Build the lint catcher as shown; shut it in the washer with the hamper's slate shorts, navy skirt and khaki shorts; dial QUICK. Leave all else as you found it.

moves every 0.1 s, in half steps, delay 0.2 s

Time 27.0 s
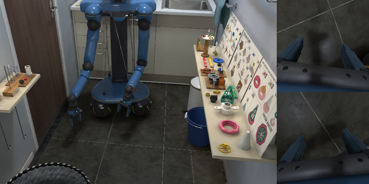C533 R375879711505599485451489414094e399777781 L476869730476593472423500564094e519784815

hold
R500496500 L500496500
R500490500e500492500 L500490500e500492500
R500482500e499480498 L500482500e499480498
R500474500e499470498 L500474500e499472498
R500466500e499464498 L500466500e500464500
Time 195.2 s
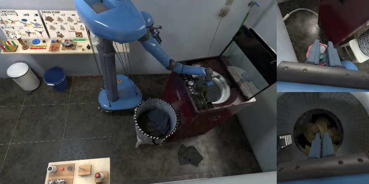C557 R685790454540591493518485403007e583739476 L577772585564571470457501410019e471767582

hold
hold
hold
hold
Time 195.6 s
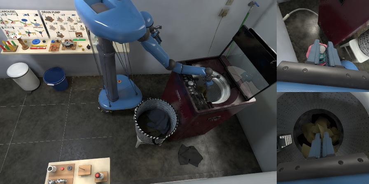C557 R685790454541591493518485403007e583739476 L577772585564571470457501410019e471767582

R500498500501500502540
R500498500501500502540
R500498500500500500540
R498498501500500500540
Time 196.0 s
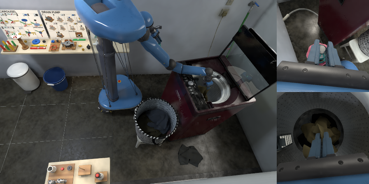C557 R685790454540591493518485403007e584739476 L577772585564571470457501410019e471767582

R498498501500500500540
R498498501500500500540
R499500498500500500530
hold
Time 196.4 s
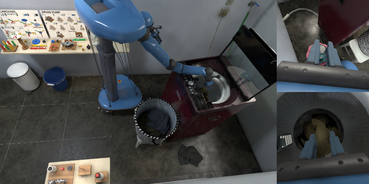C557 R685790454540591493518485403041e584739476 L577772585564571470457501410019e471767582

hold
hold
R501476502499500498500 L501476508499496498500
R501434502500498494500 L503438526498490494500
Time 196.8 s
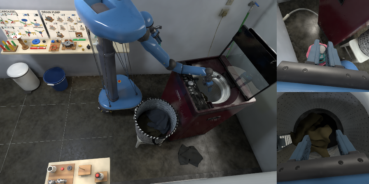C557 R685790454540591493518485403064e584739476 L577772585564571470457501410019e471767582

R499406503501498491500 L503412539497484491500
R494400502501498491500 L504404541498484490500
R491402503501498491506 L504406541498484490500
R488404507500498489500 L507406542497484491500
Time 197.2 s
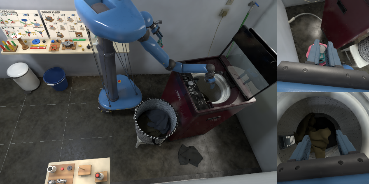C557 R685775455545589494518485403064e583740476 L578758591570567475465501406019e475766584

R482404509500498487514 L507406542497482491500
R476404511500496487500 L504406541498482490500
R474406511500496487508 L504406541498484490500
R472406512502496487500 L504404541497484491500
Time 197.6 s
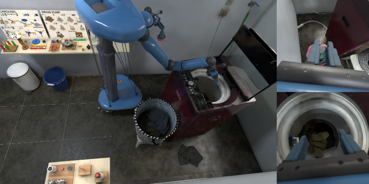C557 R682753456553585495518483403078e582740476 L579737600577561483478501403019e484762590

R473404514502496487508 L505404543497484491500
R473404514500494487500 L505406543498484490500
R478428510500496489500 L503428531499486492500
R491466503 L500466513
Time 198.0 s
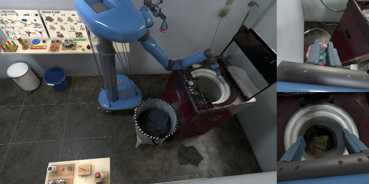C557 R676734459561580497519481404094e582740475 L580719608582556490488500401019e496755597

hold
hold
R500500500 L500500500
hold
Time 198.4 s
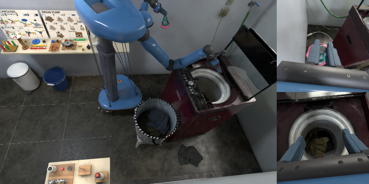C557 R673725460564577498520480404094e583739475 L580709612584553495495500400019e501750601

hold
B499501499
B492504491
B480510476
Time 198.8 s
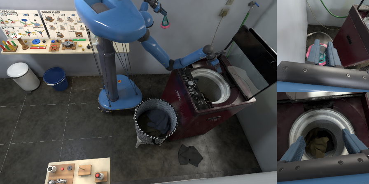C557 R673725460564577498520480404094e583739475 L580709613584553495494500400019e501750601

B467518461
B460522452
B459522451
B465519458
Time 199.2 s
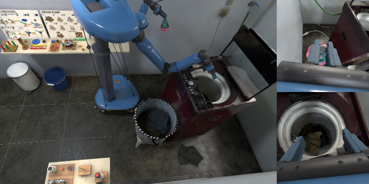C557 R657726441563577492512480403094e571739465 L578710601583554488485500401019e497751597

B478513473
L515508507498500501500 B493504488
B502499490
B504497480
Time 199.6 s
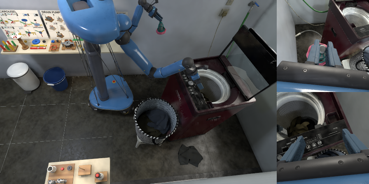C557 R629724418563576486501481402094e546739451 L567708586583553479475501403019e489751590

B504496467
B504495456
B505494446
B506493439
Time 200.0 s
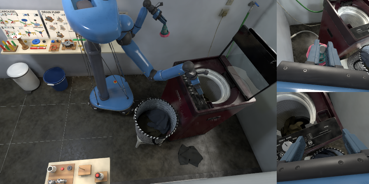C557 R626725405561577480493480402094e543739444 L578710576580553472468499405019e495751587

B508493433
B509492428
B509492426
B508492426
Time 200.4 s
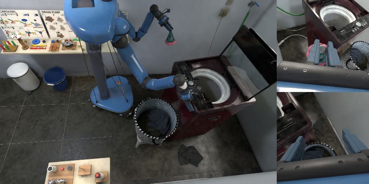C557 R603725369556577469474480405094e531739425 L589709547573553457450500413019e510751574

L493496498 B507492429
B507492435
B507494442
B506495451
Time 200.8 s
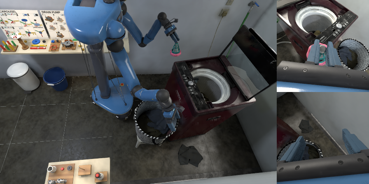C557 R570725335548577457454481413094e513739406 L596709511562553442432500427019e526751556

B504496461
B503497473
B502499485
hold
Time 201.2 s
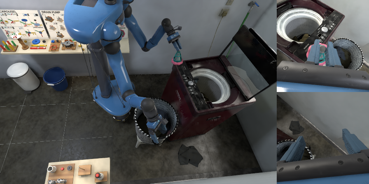C557 R549725319542577452443481420094e498739395 L597710491554553435423500436019e534751541

B500500499
B500499498
B500499495
B501499494
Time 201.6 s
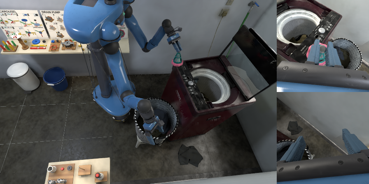C557 R544725316541577450441480422094e495739394 L597709487552553433421500438019e535751539

B501499492
B501499491
B501499489
B502499488
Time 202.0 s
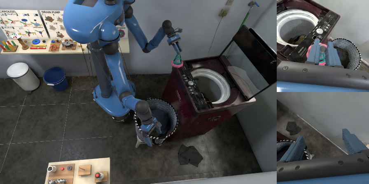C557 R540725314540577450440481423094e493739392 L596709483551553432420500440019e536751537

B502499487
B502499486
B501498485
B502498484
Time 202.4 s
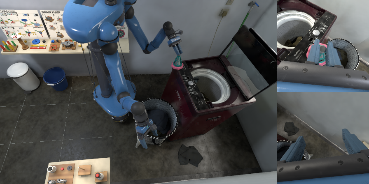C557 R533725311538577448437480425094e489739390 L596709478548553430418500443019e537751533

B502498483
B502498483
B502498483
B502499483
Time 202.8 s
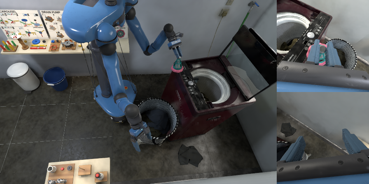C557 R523725305535577446433480429094e484739388 L595709469544553428415500448019e539751528

B502499483
B502498483
B502498484
B502498484
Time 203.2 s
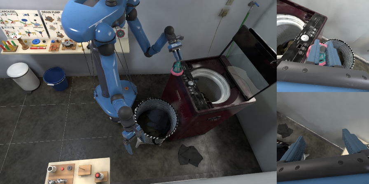C557 R513725301532577444429480432094e478739386 L593709460541553426412500452019e541751523

B502498485
B501498486
B501499487
B501499487
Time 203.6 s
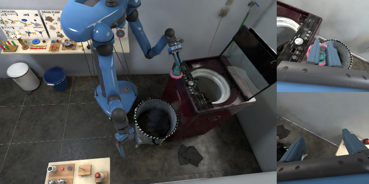C557 R503725297529577443426480436094e472739384 L591709453537553424410500456019e542751517

B502499489
B501499491
B501499492
B501499493
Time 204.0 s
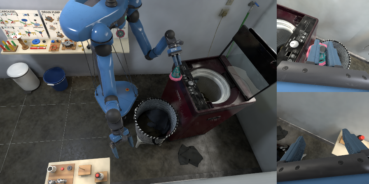C557 R496725295527577442424481439094e468739382 L589709447534553422409500460019e542751513

B501500495
hold
B500500499
hold
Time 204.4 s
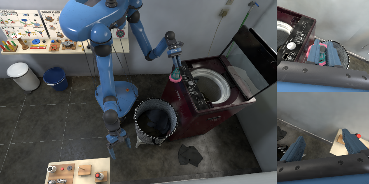C557 R492725294526577441422481440094e466739382 L588709444533553422408500461019e543751511

B500500499
hold
B500500498
B500499497
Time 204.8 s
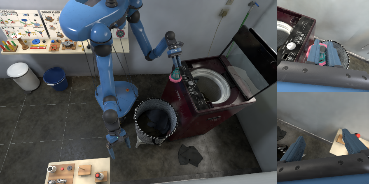C557 R492725294526577441422480440094e465739382 L588709444532553422408500462019e543751511

B501499497
B501500497
B500500496
B500499495
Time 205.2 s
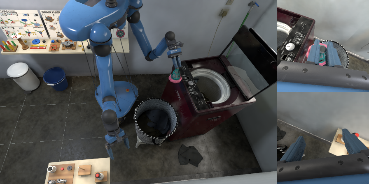C557 R490725294526577441422480441094e464739381 L588709443532553421407500462019e543751510

B501499495
B501500494
B501500494
B501499494
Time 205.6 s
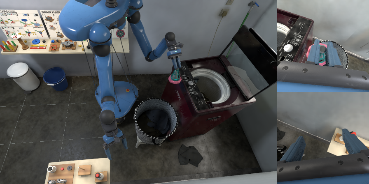C557 R487725293525577441421480442094e463739381 L587709441531553421407500464019e543751509

B501499493
B500499492
B500499492
B501499493
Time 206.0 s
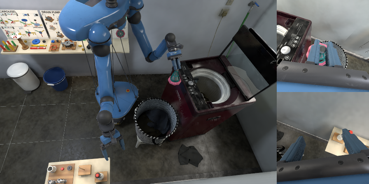C557 R483725292523577440420480444094e461739381 L586709437529553420406500466019e543751507

B501500492
B501499492
B501499492
B501499492
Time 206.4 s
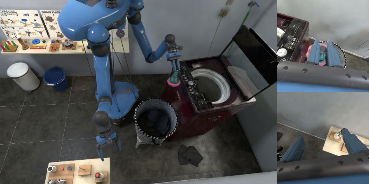C557 R477725291522577440418480446094e458739380 L584709434527553420405500468019e543751504

B501499491
B501499491
B501499491
B501499491
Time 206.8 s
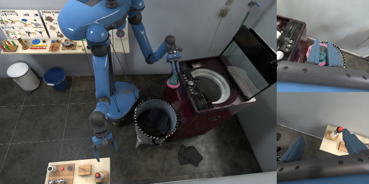C557 R472725290520577439417480448094e455739380 L582709430525553419404500471019e543751501

B501499491
B500500502
hold
hold
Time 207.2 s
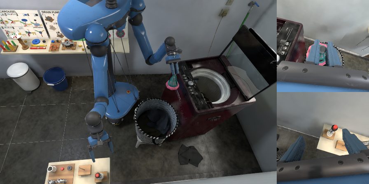C557 R467725289519577439416480450094e451739379 L581709426523553418404500473019e543751498

hold
hold
hold
hold
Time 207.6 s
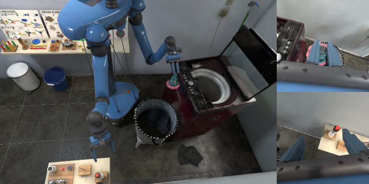C557 R469725290519577439416480449094e453739379 L582709428524553419404500472019e544751499

hold
hold
hold
hold
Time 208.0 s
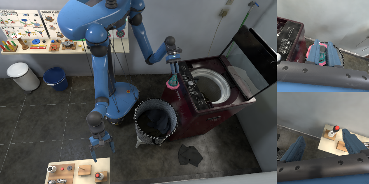C557 R469725289519577439416480449094e452739379 L581709428524553419404500472019e543751499

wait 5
B500500503
B499501507
B499501509
B499501507
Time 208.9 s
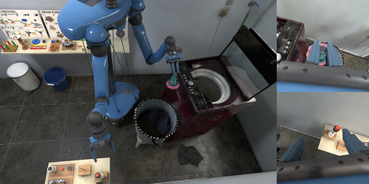C557 R470725289520577439416480449094e453739379 L582709428524553419404500471019e544751500

B500500498
hold
hold
hold
